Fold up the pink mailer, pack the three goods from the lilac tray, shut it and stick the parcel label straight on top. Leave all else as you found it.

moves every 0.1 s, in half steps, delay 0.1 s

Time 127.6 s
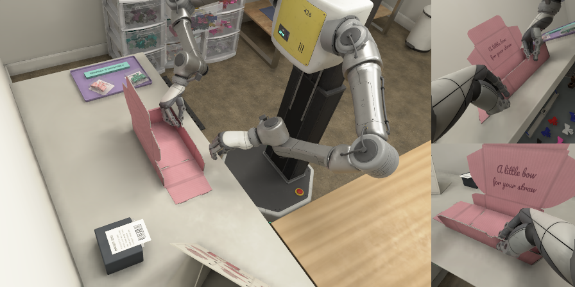C549 R492761499533587463418507444000t517542634i525555635m506555633r489554630e485702619 L531759464465594506594534510006t517460634i525438635m507438636r489438631e628684407

Rt504535482 L450518469501504498500
Rt504535482 L442510462500506494500e460484498
Rt504535482 L435500462499508491500e448470496
Rt504535482 L429496472499510491500e436470500
Rt504535482 L428498489498510489500e424470504
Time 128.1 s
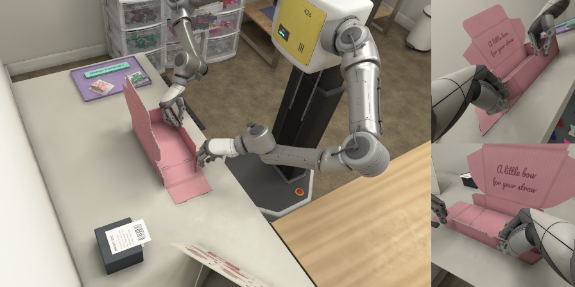C549 R492761499533587463418507444000t517542634i525555635m506555633r489554630e485702619 L516762455470595507595530505005t517460634i525438635m507439635r489438631e617681407

Rt504535482 L426498505496508488500e409468512
Rt504535482 L430498523491502488500e400466519
Rt504535482 L438496541489496490500e394468528
Rt504535482 L448498556490488488500e393472536
Rt504535482 L458500563492480487500e398478542
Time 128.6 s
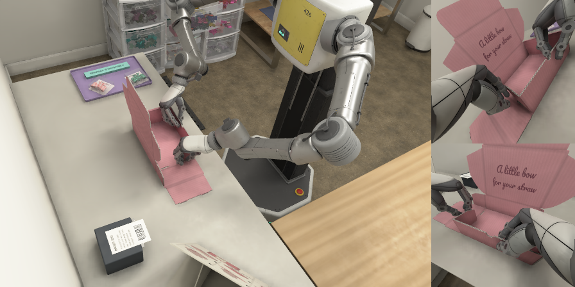C549 R492761499533587463418507444000t517542634i525555635m506555633r489554630e485702619 L499762460480598503598520501006t517460634i525439635m507438635r489438631e591673413

Rt504535482 L472500564496478488500i500499501
Rt504535482 L490500558498478489500
Rt504535482 L500498530498488493500
Rt504535482 L504500489499504502500
Rt504535482 L509500457499516508500
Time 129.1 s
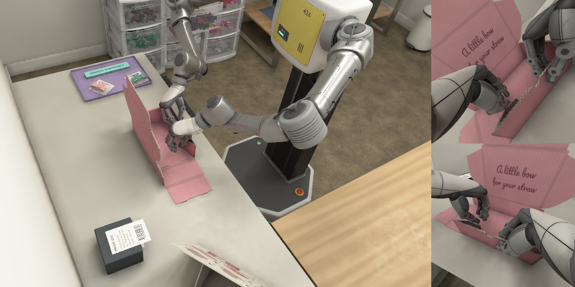C549 R492761499533587463418507444000t517542634i525555635m506555633r489554630e485702619 L494761471488599498598512514006t517460634i525438636m507438635r489438631e579671419

Rt504535482 L524500441502522513500e571504462
Rt504535482 L533500433508522513500e592514459
Rt504535482 L535500426514518514500e608528460
Rt504535482 L524498415521516514500
Rt504535482 L506496408526516511500
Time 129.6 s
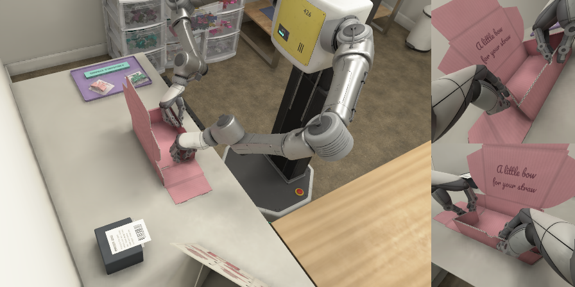C549 R492761499533587463418507444000t517542634i525555635m506555633r489554631e485702619 L500761455478597507597522499006t517460634i525438636m507438635r489438631e603676409

Rt504535482 L484498403527516508500
Rt504535482 L468502401525518507500
Rt504535482 L456504410523518506500
Rt504535482 L445506423519516505500
Rt504535482 L437504439516512504500
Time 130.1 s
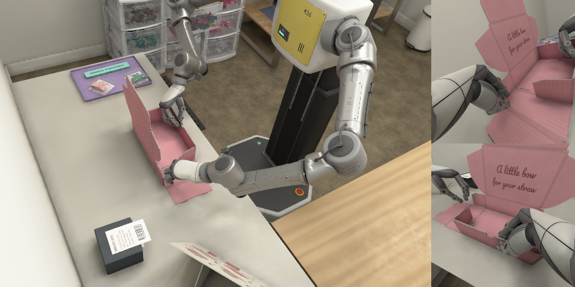C549 R492761499533587463417507444000t517542634i525555635m506555633r489554631e485702619 L493761431475591532595530489006t517460634i525438636m507438635r489438631e606690412

Rt504535482 L437502452510510502500
Rt504535482 L453500470506506500500
Rt504535482 L479500488
Rt504535482 L495500496
Rt504535482
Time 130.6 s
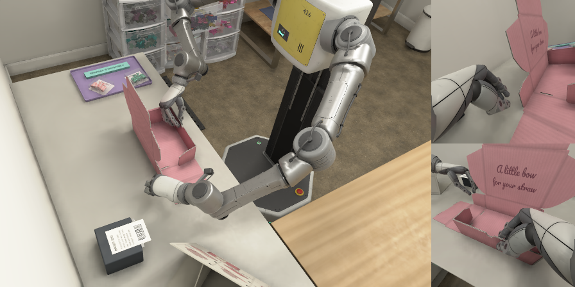C549 R492761499533587463418508444000t517542634i525555635m506555633r489554631e485702619 L482761423477588541594532485006t517460634i525438636m507438635r489438631e593693418

Rt504535482
Rt504535482 L490500511
Rt504535482 L472500530
Rt504535482 L475502546499500502500
Rt504535482 L499502555501498504500
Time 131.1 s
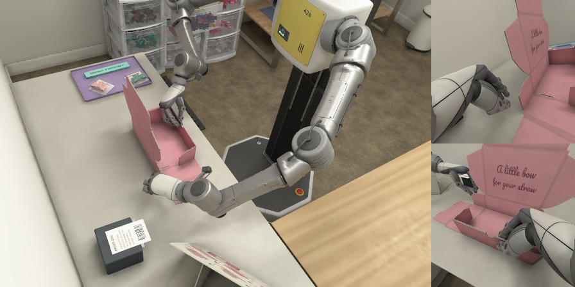C549 R492761499533587463418507444000t517542634i525555635m506555633r489554631e485702619 L478761427476588541594532485006t517460634i525438636m507438635r489438631e590694420

Rt504535482 L532502552502496507500
Rt504535482 L554502545501494509500
Rt504535482 L556500544497490508500
Rt504535482 L550500550492482505500
Rt504535482 L533498555483478500500
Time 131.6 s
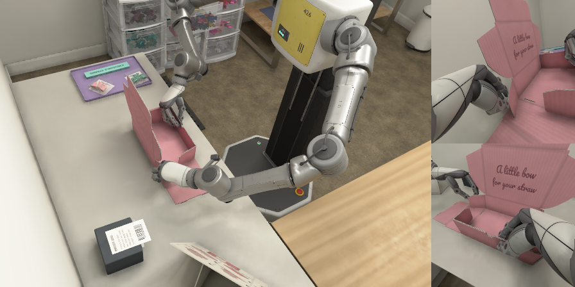C549 R492761499533587463418507444000t517542634i525555635m506555633r489554631e485702619 L488761439468587537592537491006t517460634i525438636m507438635r489438631e609698415

Rt504535482 L514494554478476496500i500501499
Rt504535482 L497490550476476491500i500502499
Rt504535482 L488492545474476489500
Rt504535482 L483492541475474487500e416430502
Rt504535482 L480494537479472488500i500499500e414448514
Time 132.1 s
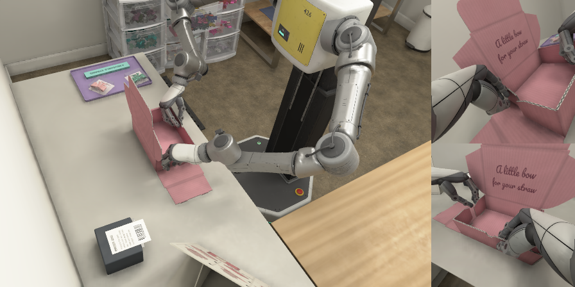C549 R492761499533587463418507444000t517542634i525555635m506555633r489554631e485702619 L490760451468594510595532505005t517460634i525440635m507438635r489438631e600686412

Rt504535482 L477494534479470493500e421478525
Rt504535482 L473498533482468498500e426502533
Rt504535482 L471502532484468503500i500498501
Rt504535482 L468506531485472507500
Rt504535482
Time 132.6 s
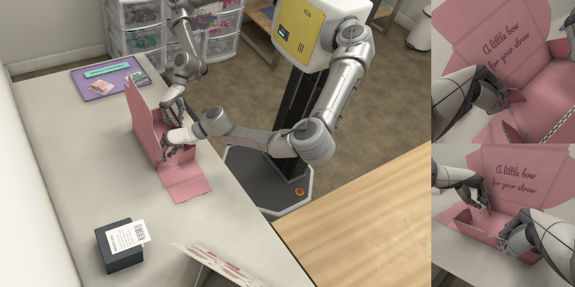C549 R492761499533587463418507444000t517542634i525555635m506555633r489554631e485702619 L484759459470595487591532527006t517460634i525438635m507439635r489438631e583687421

Rt504535482 L502500494501504496500
Rt504535482 L522498474510520491500
Rt504535482 L527498467513528492500m500498500
Rt504535482 L522502468514530497500
Rt504535482 L519504471516530502500e554490473
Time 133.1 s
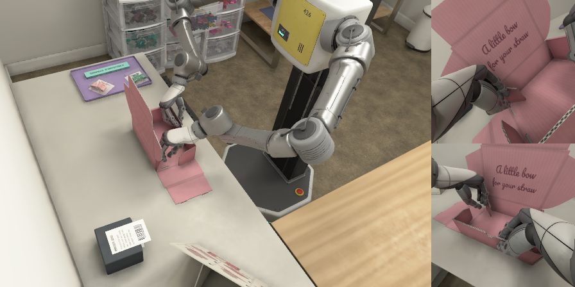C549 R492761499533587463418507444000t517542634i525555635m506555633r489554631e485702619 L487759456472596496595528516006t517460634i524438636m507438635r489438631e591683415

Rt504535482 L520504467519530507500m500501500
Rt504535482 L526502463519528511500m500501500
Rt504535482 L537502458515526512500
Rt504535482 L545496457509524510500
Rt504535482 L538494465504518508500
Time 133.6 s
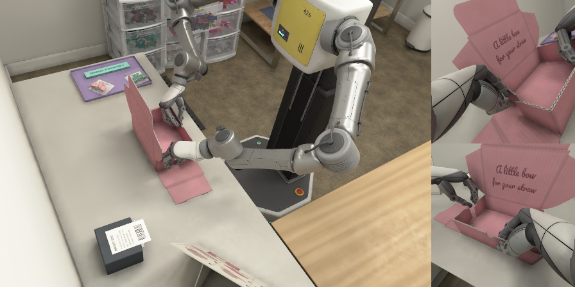C549 R492761499533587463418507444000t517542634i525555635m506555633r489554631e485702619 L494759448466593514594534499006t517460634i524438636m507438635r489438631e611689410

Rt504535482 L519496482
Rt504535482
Rt504535482
Rt504535482
Rt504535482
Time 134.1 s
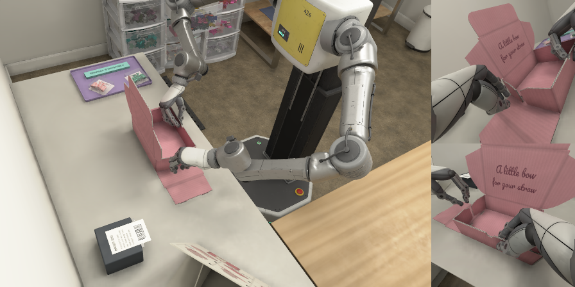C549 R492761499533587463418507444000t517542634i525555635m506555633r489554631e485702619 L498758445465592517593537494006t517460634i524438636m507438635r489438631e616691410

Rt504535482 L503500499502498501500t500502500i500498500m500498500r500498500
Rt504535482 L519500494509486505500t499505500i500495500m500495500r500495500
Rt504535482 L536500488516474508500t499508500i500492500m500491500r500492500
Rt504535482 L548500485517470511500t498510500i500490500m500490500r500490500
Rt504535482 L548500485519468511500t498511500i500489500m500489500r500489500
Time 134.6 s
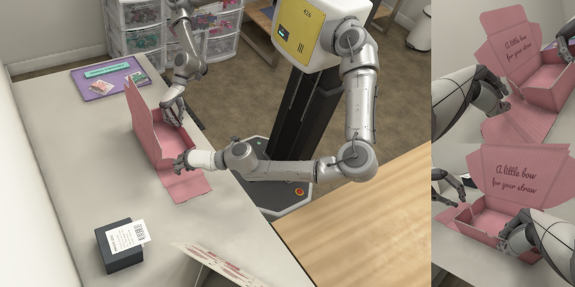C549 R492761499533587463418507444000t517542634i525555635m506555633r489554631e485702619 L504758443457588519590541511022t515468634i524430636m507430635r489430631e628699412

Rt504535482 L548500485519466511500t498511500i500489500m500489500r500489500e576556530
Rt504535482 L545500487519466511500t498511500i500489500m500489500r500489500
Rt504535482 L545500487519468511500t498510500i500491500m500491500r500491500
R503526503t504535482 L545502487519468511500r500494500
R503514503t504535482 L544502484517466511500
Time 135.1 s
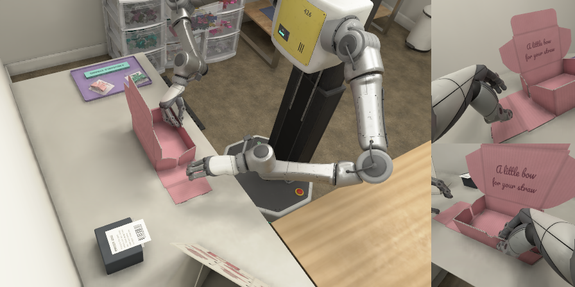C549 R492761499533587463418508444000t517542634i525555635m506555633r489554631e485702619 L516757439443580519578545544054t513484634i525414636m507414635r489414631e647712421

R501498503505500498500t504535482e492486493 L542504485517466511500
R494482498509500488500t504535482r500496498e476458483 L539504486519468511500
R486466493511500481500t504535482e465432473 L536502488519468511500
R478454490516500474500t504535482e462414463 L536502490519466511500
R474452489517500470500t504535482e464406457 L534504489517466511500
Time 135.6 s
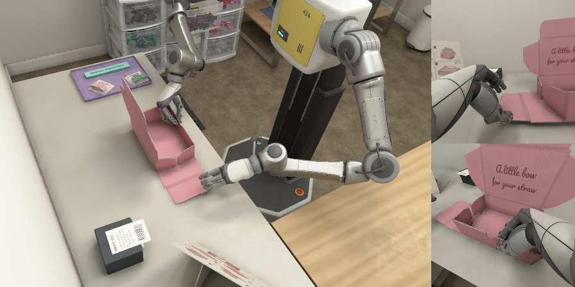C549 R489754497547584472420526446000t517542634i525556635m506556634r489555631e479689614 L526758433430570513553540575055t513485634i525414636m507414635r489413631e660724434

R474456489517500470500t504535482e470410453 L532506488517468511500
R476462489517500472500t504535482e478426454 L528506487517470511500
R488474493511500483500t504535482 L517502493510480508500
R498490499t504535482
R501498503t504535482 L501500503
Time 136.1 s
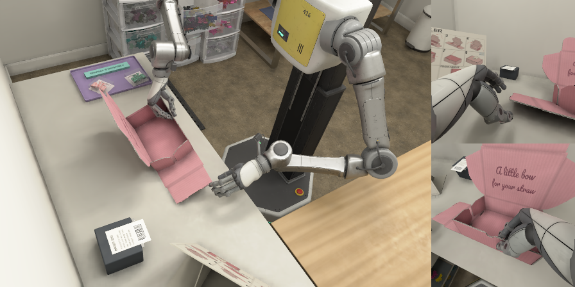C549 R486748495560577479426544449000t517542634i525556635m506556634r489555631e475674607 L531758431424565506537535586055t513485634i525414636m507414635r489413631e665732445

Rt504535482
Rt504535482 L497502501
Rt504535482 L477506492499500502500e472508496
Rt504535482 L453514483499500504500e452516497
Rt504535482 L442516479499500504500e440522502
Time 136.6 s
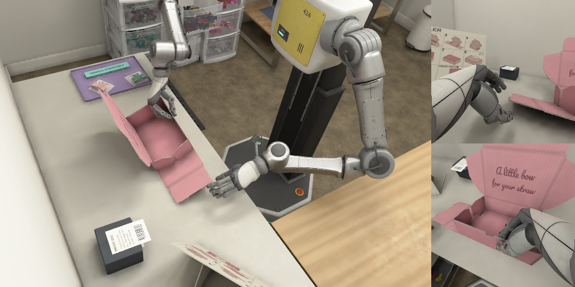C549 R486747495560577479426543449000t517542634i525556635m506556634r489555631e475674607 L524761428423563506536536586055t513485634i525414636m507414635r489413631e660733445

R501502503499500502500t504535482 L446514478499498504500e444524507
R512516509493500512500t504535482 L468502488502496507500e464520512
R522530515487500523500t504535482 L491488501504494508500
R528538517485498529500t504535482 L502480507505492510500
R528538517483500528500t504535482 L502480507505492510500
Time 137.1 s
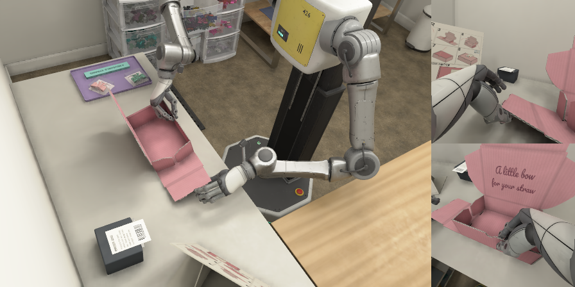C549 R488753497548583473421529446000t517542634i525556635m506556634r489555631e477683612 L518760426419558504530536588056t513485634i525414636m507414635r489413631e653738448

R528540517483500528500t504535482 L502482507505492508500
R527540514484500526500t504535482 L501482504505492508500
R518540509489500517500t504535482m500491495 L501486503t500499499
R509538505t504535482e516534504 L498488506501498503500
R503528503t504535482r500498499 L489482519502498505500
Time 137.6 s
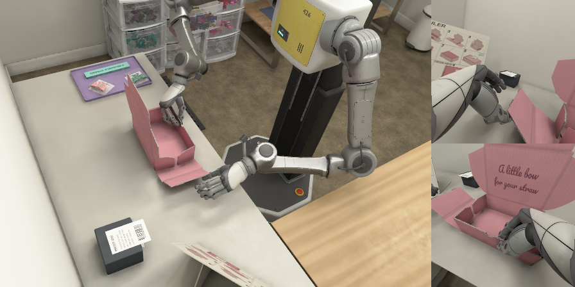C549 R492761499533587463417507444000t517542634i525556635m506555633r489554630e484700618 L518756427416554502524535591055t513485634i525414636m507414635r489413631e653741452

Rt504535482m500493497 L476474536505494508500e472518520
Rt504535482 L465468545510492508500e459520519
Rt504535482 L458466546514490503500e447520517
Rt504535482 L456466546517488495500t500501501e433518514
Rt504535482 L455466548517484487500e420514516
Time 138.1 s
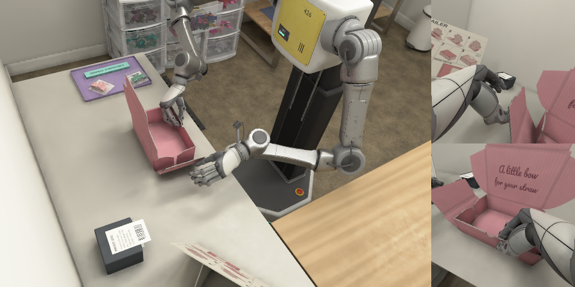C549 R492761499533587463417507444000t517542634i525556635m507555633r489554630e484700618 L508747439414551500514524596055t513485634i525414636m507414635r489413631e642746457

Rt504535482 L456468550517482483500e404516525
Rt504535482 L455474554513478481500e394518540
Rt504535482 L457484555514474484500e393516555
Rt504535482 L459494549516472486500e396510564
Rt504535482 L465506543517470489500e408502554
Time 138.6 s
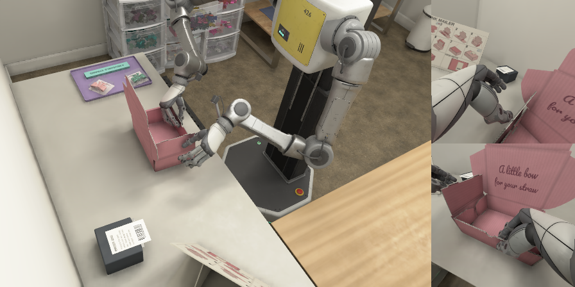C549 R492761499533587463417507444000t517542634i525556635m507555633r489554630e484700618 L498743450422562491498511599055t513484634i525414636m507414635r489413631e616749468

Rt504535482 L469516538517470493500e419494535
Rt504535482 L467532533514476497500e437486509
Rt504535482 L463546527509484499500t499505500e454486503
Rt504535482 L463554514503496499500t499506500e474492501
Rt504535482 L471550504496504499500t499507500e490496498
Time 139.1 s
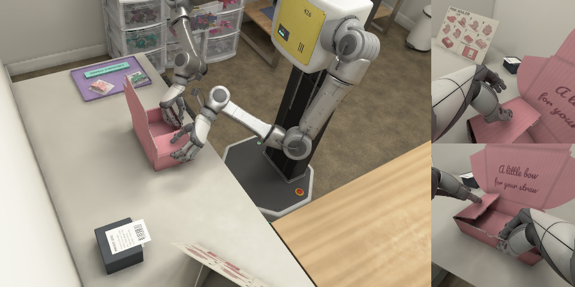C549 R492761499533587463417507444000t517542634i525556635m507555634r489554630e484700618 L490751458426565485481501598053t513483634i525414636m507414635r489413631e602747472

Rt504535482 L485532499494504498500
Rt504535482 L497512497
Rt504535482 L501502498
Rt504535482
Rt504535482 L501502498499502497500t500499500i500502500m500501500r500502500
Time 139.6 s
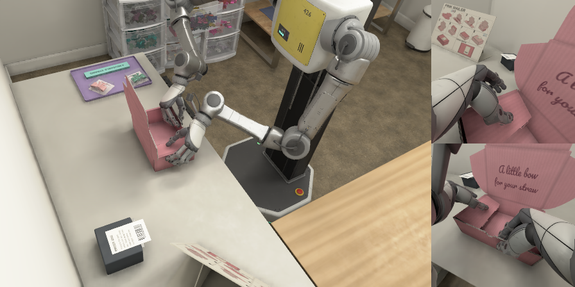C549 R492761499533587463417507444000t517542634i525556635m507555634r489554630e484700618 L488756458426565484483504598057t512487634i525414636m507414635r489413631e602747472

Rt504535482 L502512494491506490500t501495500i500505500m500505500r500505500
Rt504535482 L503522492483508483500i500505500r500505500
Rt504535482 L503528491478510477500t501494500i500505500m500505500r500505500
Rt504535482 L504530489477512477500t501495500i500506500m500505500r500505500
Rt504535482 L504530489477512477500t500501500i500506500m500505500r500505500e497490473
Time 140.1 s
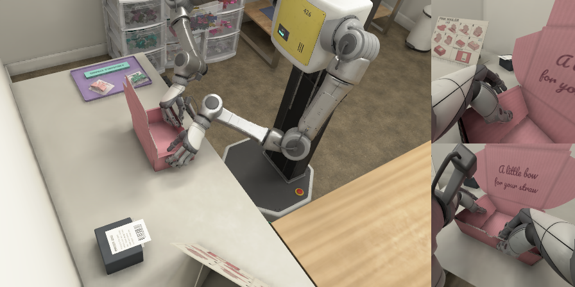C549 R492761499533587463417507444000t517542634i525556635m507555634r489554630e484700618 L488761456435573480492520598045t513482634i524421636m507420635r489420632e601746469

Rt504535482 L503528491478512477500i500506500m500505500r500505500
Rt504535482 L503518492i500506500m500505500r500505500
Rt504535482 L502508494496502494500i500506500m500505500r500505500
Rt504535482 L504508495i500506500m500505500r500505500
Rt504535482 Li500506500m500505500r500506500
